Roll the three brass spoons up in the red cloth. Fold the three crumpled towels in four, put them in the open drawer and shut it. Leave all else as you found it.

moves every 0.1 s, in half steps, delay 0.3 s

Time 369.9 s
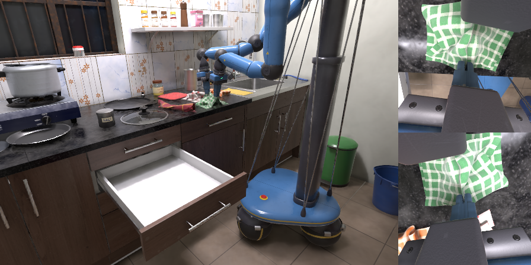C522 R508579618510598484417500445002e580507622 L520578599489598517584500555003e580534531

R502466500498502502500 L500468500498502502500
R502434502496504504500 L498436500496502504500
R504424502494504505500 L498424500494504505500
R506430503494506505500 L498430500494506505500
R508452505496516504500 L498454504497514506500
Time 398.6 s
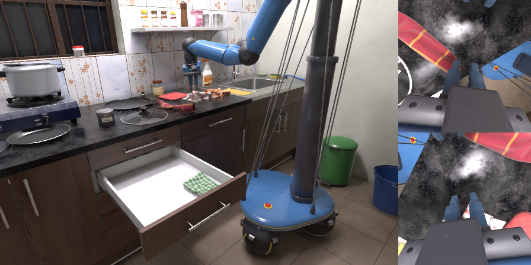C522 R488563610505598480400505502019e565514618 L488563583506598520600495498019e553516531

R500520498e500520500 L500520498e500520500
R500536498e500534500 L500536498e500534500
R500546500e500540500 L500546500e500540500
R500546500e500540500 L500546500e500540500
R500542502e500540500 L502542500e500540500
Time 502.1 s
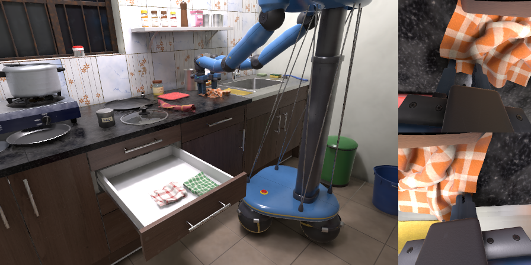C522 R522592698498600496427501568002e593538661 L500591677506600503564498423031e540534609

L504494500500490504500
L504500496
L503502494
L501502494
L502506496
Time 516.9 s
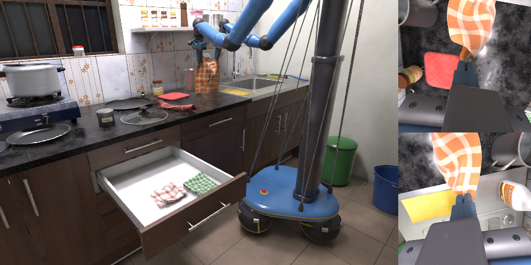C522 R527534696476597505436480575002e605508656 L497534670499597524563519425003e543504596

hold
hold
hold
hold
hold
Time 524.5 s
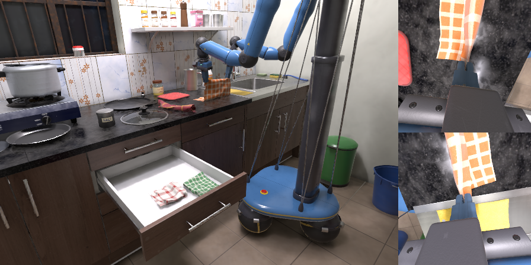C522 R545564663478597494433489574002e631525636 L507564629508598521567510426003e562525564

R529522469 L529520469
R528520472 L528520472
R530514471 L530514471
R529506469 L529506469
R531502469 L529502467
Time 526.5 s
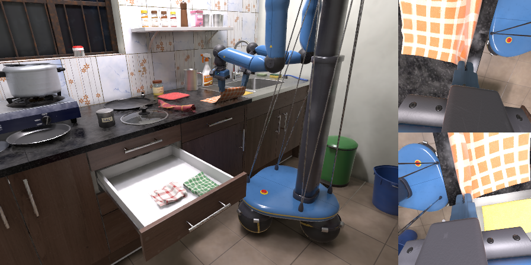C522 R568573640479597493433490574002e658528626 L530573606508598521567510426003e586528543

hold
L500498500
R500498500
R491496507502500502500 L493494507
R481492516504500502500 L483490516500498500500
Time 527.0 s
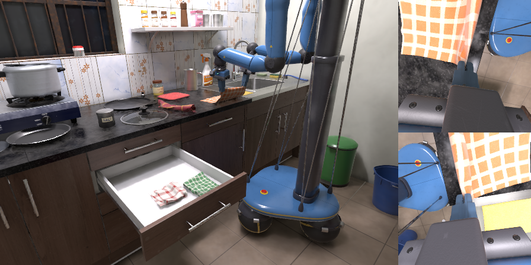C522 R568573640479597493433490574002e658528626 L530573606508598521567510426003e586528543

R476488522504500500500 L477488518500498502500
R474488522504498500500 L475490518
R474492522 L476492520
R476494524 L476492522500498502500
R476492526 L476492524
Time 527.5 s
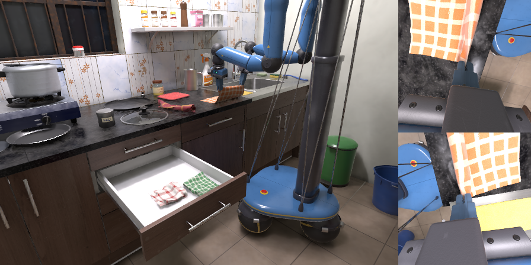C522 R564571643478597496433488573002e654528627 L526571609507598521567511427003e583528546

R474492526502500500500 L476494524
R476498524502500496500 L476498524498498500500
R478502522499498494500 L478502522496498498500
R478504522497498494500 L480504522494498499500
R478506522498500496500 L480506522
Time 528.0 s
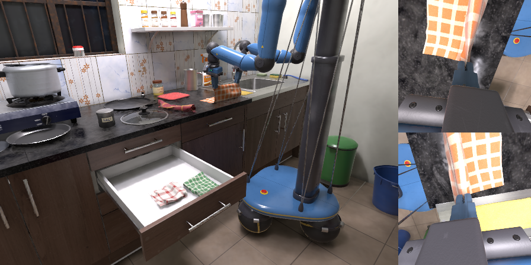C522 R557569650478598497432487573002e645527629 L519569615506598521568512427003e576528552

R480508522500500496500 L480508520496500498500
R480510522500500496500 L481510518494500499500
R480512520500500496500 L481512518494498501500
R482514520500500496500 L482514520496498500500
R482516520500498496500 L483516517
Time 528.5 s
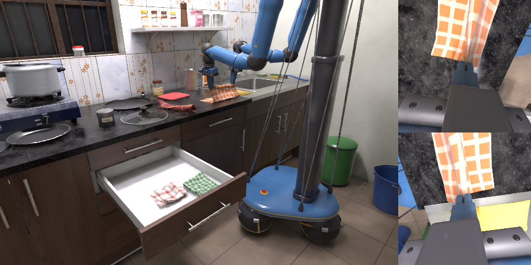C522 R551571657484599495431492572002e636526633 L513571621507598516569507428003e569527558

R483518517500498496500 L485518515496500500500
R485520515500500496500 L485520515496498500500
R485520515500500496500 L485522515496498500500
R483528517499500494500 L483528516494500501500
R481540518499500494500 L483538517492500499500
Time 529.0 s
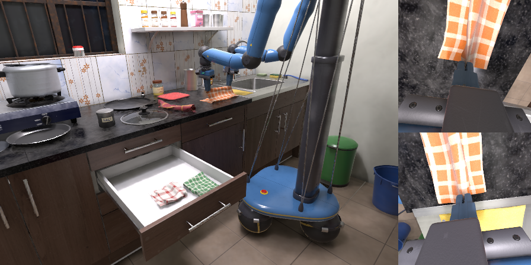C522 R545576662488599494430496572002e628524637 L509576626507599512569504428003e563525564

R485544515499500494500 L483542516
R489540511 L489540511
R494522505 L494524505
R500506500 L500506500
hold
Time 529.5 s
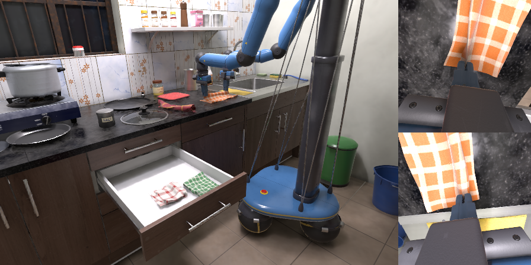C522 R541586666493600493430500572002e620520641 L504586631508599507570500428003e557522570

hold
hold
R498506502 L496506502498502500500
R498512500502502500500 L494512505
R500514500502504498500 L496514504498502502500
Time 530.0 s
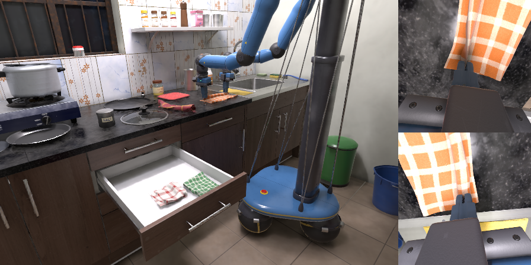C522 R541588667493600493430500572002e618520641 L504588631507599507570500428003e557522571

R502514500 L498514502496502502500
R500508500 L498510500498502502500
R500506500500502500507 L498504500500502500510
R500502500 L500502500500500500507
hold
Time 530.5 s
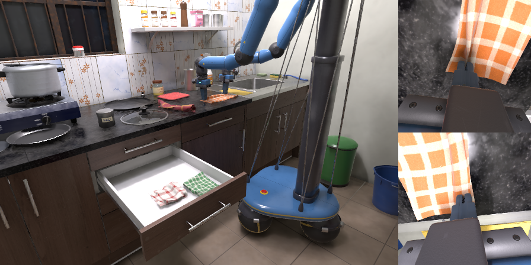C522 R540591667494600494432500573002e617519641 L503592632506600505568500427003e555521573

hold
hold
hold
R500500500500500500509 L498498500500500500509
R498500502 L496498502
R494498505500500500509 L494500505500500500517
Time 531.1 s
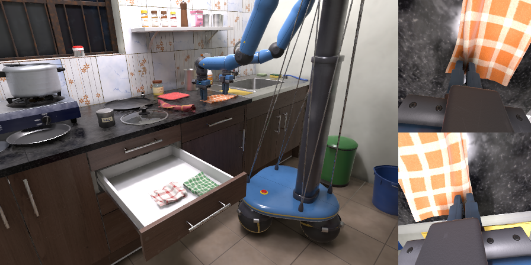C522 R540592667494600494432500573008e617519641 L503592632506600505568500427009e555521573

R495498506 L495500506
R495500506500500500508 L495500506500500500516
R493500507 L495498506
R493498507 L494498505
R496496504 L496498504
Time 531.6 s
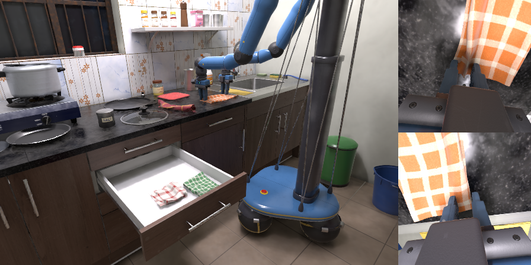C522 R539592668494600494432500573026e616518642 L502592633506600505568500427026e554520574

R498494502 L496496504
R498490502 L498490502
R500484500 L500484498
R506472495498500502500 L505472494502500498500
R509462491 L509462491
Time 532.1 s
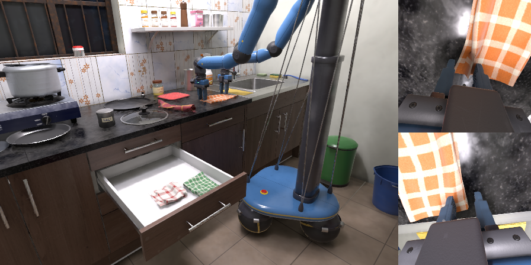C522 R538591669494600494432500573034e614517643 L500591634506600505568500427035e553519576

R511458491496500502500 L509458491504500498500
R509462491496498504500 L509460491504500496500
R505478494 L506476495
hold
R500500500 L500500500
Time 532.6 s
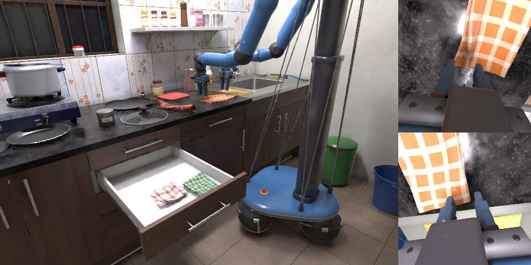C522 R540582668491599492432500573034e619520641 L502582633508599507568500427035e555521572

L500500500
R498500500500498500500 L504500498500498500500
R492498501498488500500 L515498493502486498500
R482496502496474502500 L527496488504474498500
R478494502496468502500 L531496485504468498500
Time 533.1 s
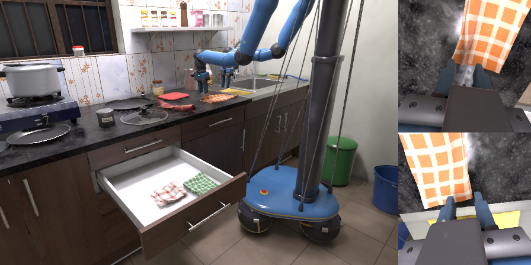C522 R540580667491599492432500573034e619520641 L502580632509599508568500427035e555521572

R478496502496468502500 L533496487504468498500
R478496502498468502500 L533496487504468498500
R480496502498468502500 L531496487504468498500
R480494502496468502500 L531496485504468498500
R478494500496468502500 L531496487502468498500
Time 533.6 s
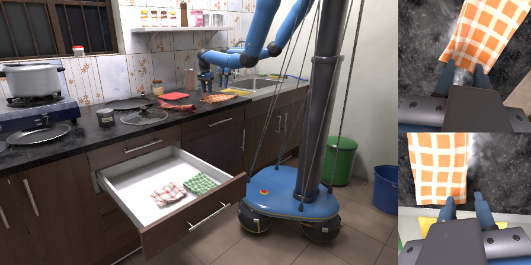C522 R535579668492599487417500556034e614517644 L509579629508599512583500444035e562524566

R481496492498468500500 L532498495502466498500
R484498483498466500500 L530500503502464500500
R484500479498464500500 L531500507502466500500
R482500479500466500500 L529498508502466500500
R484498479500466500500 L529500506500464500500
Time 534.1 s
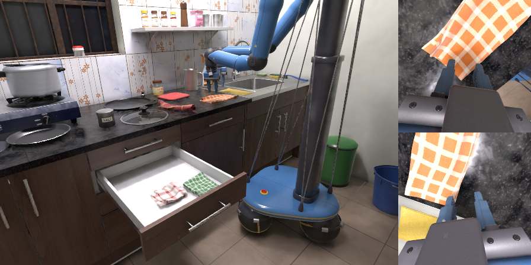C522 R529578667496598482403500524034e604511647 L519579626504598518597500477035e572527557

R484498479498466500500 L531500507500464500500
R484498479498464500500 L531500507502466500500
R484498479498464500500 L529500508502466500500
R488500481500468502500 L521500508500468500500
R496502480500472502500 L513500511500470500500
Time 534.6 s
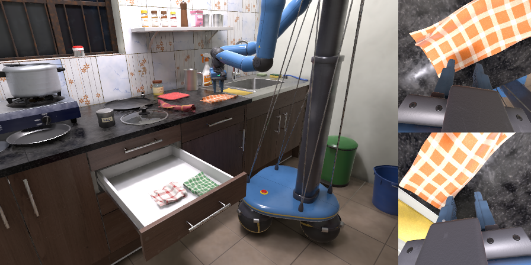C522 R525579662502598481400501493034e598506647 L526578628498598519600500508035e576528554

R500502478500472500500 L509502513500472500500
R498500478500472500500 L509502513500472498500
R498502478500472500500 L509502511500472498500
R498502478502470500500 L509502511500472500500
R498500480502472502500 L509502513500472500500
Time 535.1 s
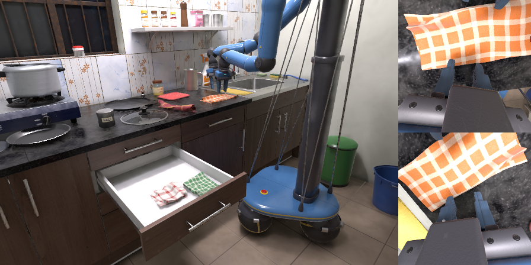C522 R523579656507598481407500463034e593502645 L531579631492598518593500538035e578528552

R500502480500474500500 L509500511500474500500
R501502488500484500500 L506500505500484500500
L504500502500494500500
hold
hold
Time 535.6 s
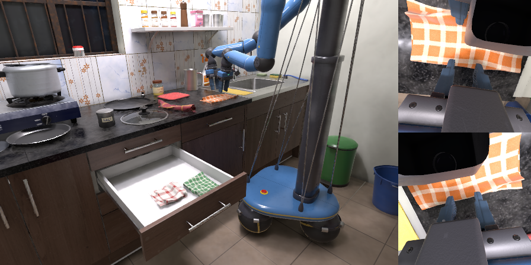C522 R522579650512598485421500439034e590501642 L534579634488598515579500561035e577528554

R500500500
R500510500e498508500 L500510500e500510500
R500526500e498524500 L500526500e500526500
R500536500e500538500 L500536500e500538500
R500536500e500540500 L498536500e500538500
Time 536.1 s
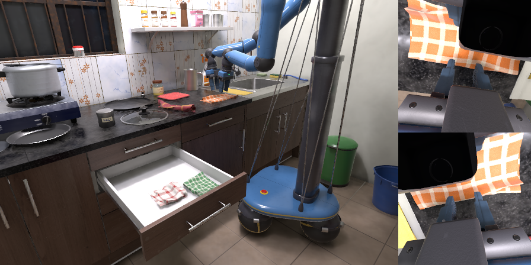C522 R522580650512598485422500438034e590501641 L534580635488598515577500563035e577528554

R500524500e500528500 L498524500e500528500
R500508500 L500508500
hold
hold
hold
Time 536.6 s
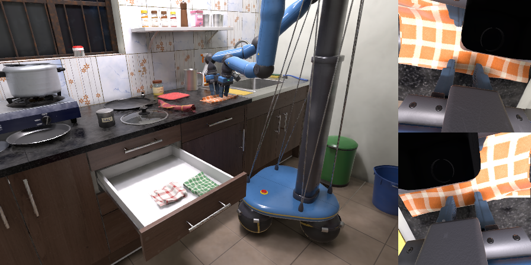C522 R522588650512598485422500438034e590509641 L534588635488598515578500563035e577536555

hold
R500506498500496500500 L502506500500498500500
R500512496500494500500 L502512500500496500500
R500514496500494500500 L502514498500496500500
R498512498500494500500 L502512498500496500500
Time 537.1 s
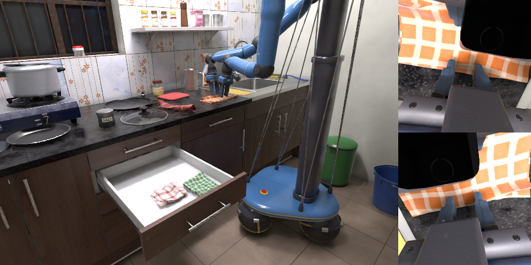C522 R522588650512598485422500437034e590509641 L534588635488598515577500563035e577536555

R500508498 L502508500500496500500
hold
hold
hold
L500500500
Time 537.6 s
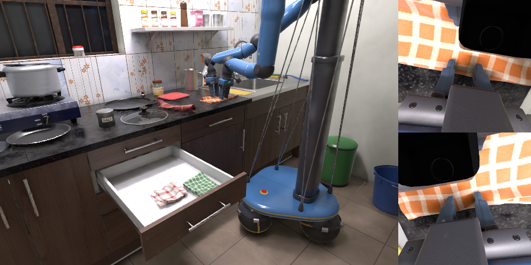C522 R522591649513598486425500434034e588506641 L535591634488598514575500566035e577536554

R502504500 L500504500
R502508500 L500506500
R500506500 L500504500
R500506498 L500504500
R502508498 L500504500
L500504500
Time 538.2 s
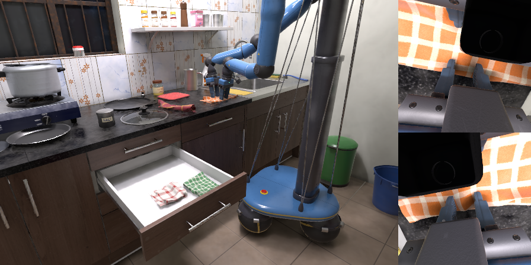C522 R522592649513598486425500434034e588506641 L535592635488598514575500566035e577536554

L498504502
R502506500500500500490 L498504500500500500490
R502506500500500500490 L500504500500500500490
R502506498498500498490 L500504500500500500490
R502508498
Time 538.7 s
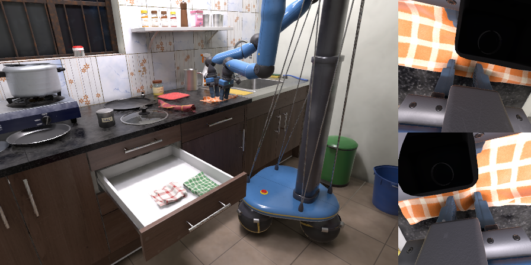C522 R522592649512598486425500434034e587506641 L535592635487598514575500566035e577536555

L498506500
R504506500
R504506500500500500492 L498504500498500500492
hold
R502508500
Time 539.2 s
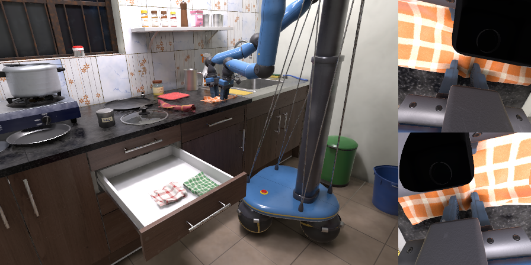C522 R522592649512598486425500434024e587506641 L535592635487598515575500566025e577536554

L500506500
hold
hold
R502506500500500498491 L500506500500500498491
hold
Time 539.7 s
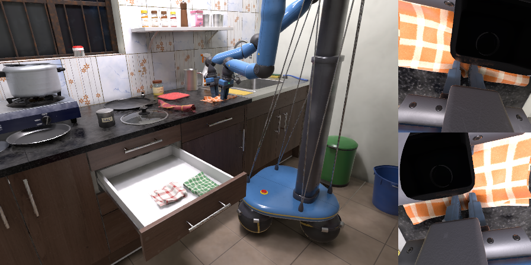C522 R522592649512598486425500434017e587506641 L535592635487598514575500566018e577536555

L500506498500500500500
hold
R502508500500500500495 L500506500500500500495
hold
R502506500 L500506500500500498495
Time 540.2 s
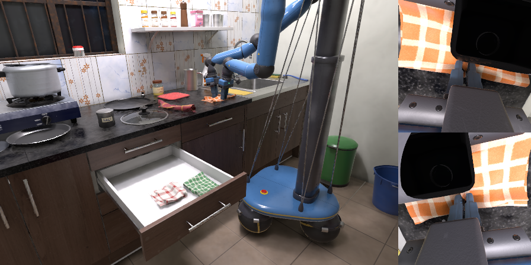C522 R522592649513598486425500434007e587506641 L534592635487598514575500566011e577536555

L500506500500500498495
hold
R502508500
L500508500
R502506500
hold
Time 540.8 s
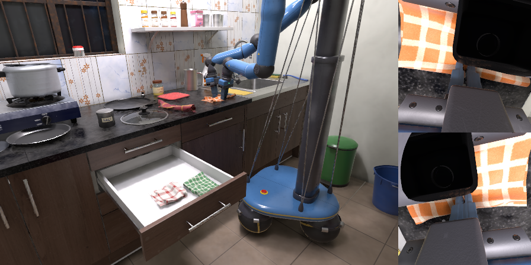C522 R522592649512598486425500434003e587506641 L534592635488598514575500566009e577536555

hold
R502504500 L500504498
R502500500 L500502498
R502498500 L500498500
R502492500 L500492500
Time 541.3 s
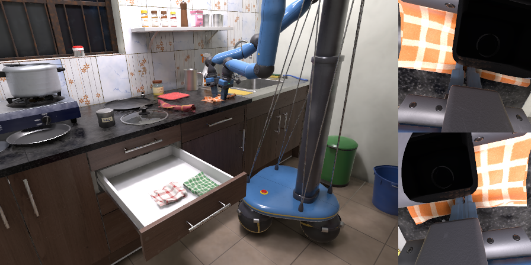C522 R522592649512598486425500434003e587506641 L534592635487598514575500566009e577536555

R502480500 L500480498
R502470500500502500500 L502470498500502502500
R502464500 L502464498
R502466500498502498500 L502464498500502500500
R500466500 L500466498500504500500
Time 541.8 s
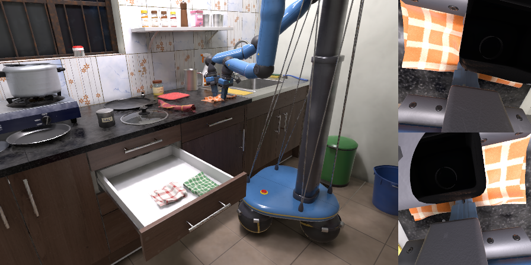C522 R522590649512598486425500434003e590508641 L534590635488598514575500566003e577536555

R500464500500502498500 L500466498
R502466500 L500466498
R502468500500502500500 L502468498498502500500
R502480500 L502480498
hold
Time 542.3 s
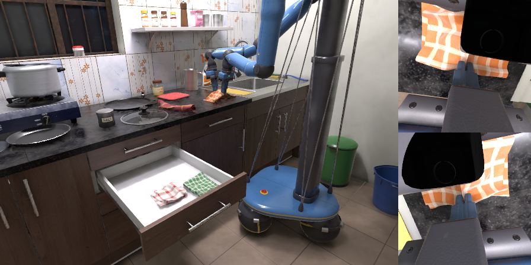C522 R523580649513598485424500435003e592511640 L534580634487598515577500564003e577536554

hold
L500500500
hold
hold
R504484500496506504500 L502484498498506504500
